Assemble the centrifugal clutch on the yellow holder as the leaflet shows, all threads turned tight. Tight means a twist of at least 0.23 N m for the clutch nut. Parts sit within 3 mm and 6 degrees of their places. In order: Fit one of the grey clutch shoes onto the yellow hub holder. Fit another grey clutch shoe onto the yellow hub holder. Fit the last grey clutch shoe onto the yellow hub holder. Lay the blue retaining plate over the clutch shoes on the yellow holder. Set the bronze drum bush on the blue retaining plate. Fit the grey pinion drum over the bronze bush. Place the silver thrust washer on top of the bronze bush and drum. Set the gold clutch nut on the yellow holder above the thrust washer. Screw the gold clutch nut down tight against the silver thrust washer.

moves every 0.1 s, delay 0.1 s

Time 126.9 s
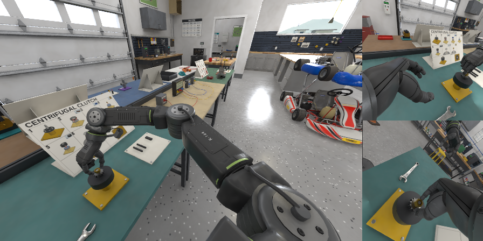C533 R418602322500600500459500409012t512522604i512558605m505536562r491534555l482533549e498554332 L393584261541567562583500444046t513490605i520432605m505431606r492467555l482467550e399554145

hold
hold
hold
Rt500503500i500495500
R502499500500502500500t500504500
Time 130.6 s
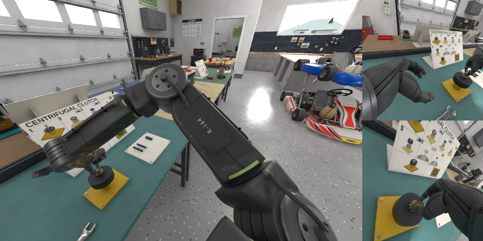C533 R418600321502600499436502577011t516523604i513556605m506537554r492536547l481535543e498526325 L393584261541567562583500444046t513490605i520432605m505431606r492467555l482467550e399554145

R502498501500422502500t497499500m500499507r500499504l500499503
R502498500500426502500r500498505l500499504
R501498501500430503500m500500504r500499504
R500498501499432503500m500500502r500499504
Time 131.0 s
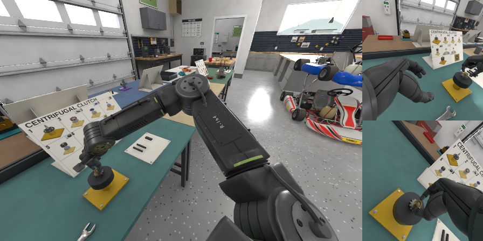C533 R419600321503600501400503507012t513522604i513557605m506536561r492534554l482534548e511534334 L393584261541567562583500444046t513490605i520432605m505431606r492467555l482467550e399554145

R500498502499432503500r500500502l500500501
R500499502499428502500m500501501l501499502
R500501501498424502500
R501504499497422501500e453541484
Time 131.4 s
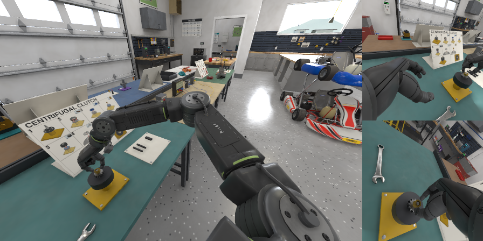C533 R418600322502600503423504436012t513522604i513557605m506537562r492534555l482533550e509550337 L393584261541567562583500444046t513490605i520432605m505431606r492467555l482467550e399554145

R501506497496425501500e443518473 Le500498501
R501505497496445501500e453501474
R501502497497468501500e469497482
R501499498499486501500
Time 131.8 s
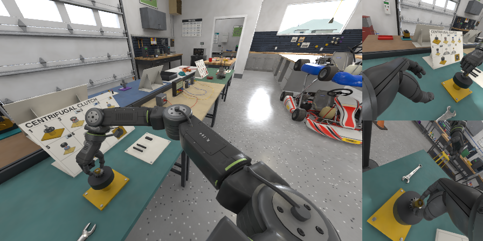C533 R418602322500600500468500405012t513522604i513557605m506537562r492534555l482533550e496553331 L393584261541567562583500445046t513490605i520432605m505431606r492467555l482467550e399553145

hold
hold
hold
R501499500500502500500t500501500i500498500
R502499500500505500500t499503500i500496500
